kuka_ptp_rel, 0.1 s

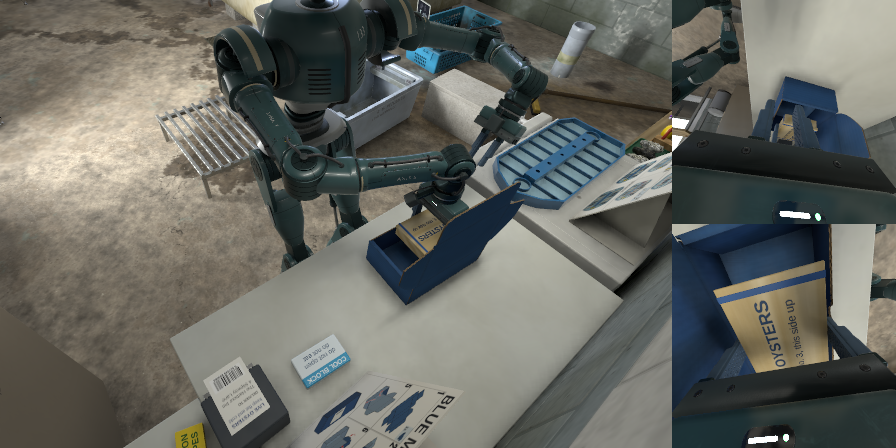R joints 79 9 -83 73 77 -92 -23, 508 -1 113, 1 -1 -100, -100 7 -1, 102. L joints 64 64 -60 106 104 -80 -51, 437 226 180, 1 -49 -87, 100 1 1, 26. Torso joints 446. Base. Camera 803 -549 802, -49 41 -77, 60 80 4

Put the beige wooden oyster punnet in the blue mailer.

R: PTP_REL {A1 -0.98, A2 -0.67, A3 -0.50, A4 -2.06, A5 -0.81, A6 1.22, A7 -1.26}
R: GRIP(98.9)
L: PTP_REL {A1 -0.01, A2 -0.04, A3 -0.01, A4 -0.12, A5 0.02, A6 -0.02, A7 -0.08}
